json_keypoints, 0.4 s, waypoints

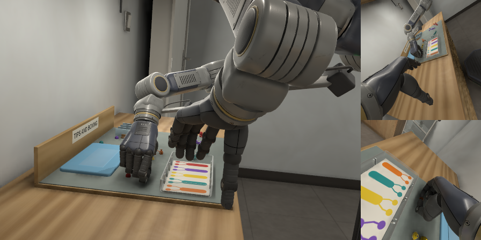R 496 126 8, 0 5 -100, -1 100 5, 1, tips 17 34 106, 19 57 108, 6 44 72, -10 40 64, -22 40 58. L 349 394 145, 8 -18 -98, -40 89 -20, 96, tips 15 12 123, 21 -106 124, 4 -106 125, -13 -107 122, -28 -104 102. Base. Camera 352 852 313, 10 -97 -21, -99 -11 8
{"right": {"points": [496.4, 119.9, 127.5, 496.0, 115.5, 7.1, 495.8, 136.4, 8.2], "thumb": [17.5, 34.2, 105.9], "index": [18.5, 56.6, 107.8], "middle": [6.5, 43.7, 71.9], "ring": [-10.0, 40.2, 64.0], "little": [-21.6, 39.5, 58.1]}, "left": {"points": [339.4, 415.7, 262.7, 326.0, 445.4, 133.4, 372.5, 341.8, 156.8], "thumb": [15.1, 12.0, 123.1], "index": [21.1, -105.7, 124.2], "middle": [4.0, -106.2, 125.3], "ring": [-12.5, -106.9, 121.5], "little": [-28.1, -104.4, 102.2]}, "base": [0.0, 0.0, 0.000]}

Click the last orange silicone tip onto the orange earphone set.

{"right": {"points": [496.3, 119.9, 128.7, 495.8, 116.0, 8.4, 495.6, 136.0, 9.4], "thumb": [17.5, 36.4, 106.1], "index": [18.7, 55.2, 107.0], "middle": [6.0, 43.6, 71.3], "ring": [-9.9, 40.1, 63.4], "little": [-20.6, 39.5, 58.1]}, "left": {"points": [339.4, 415.4, 262.7, 326.0, 445.4, 133.5, 372.6, 341.7, 156.8]}, "base": [-0.1, 0.0, 0.000]}
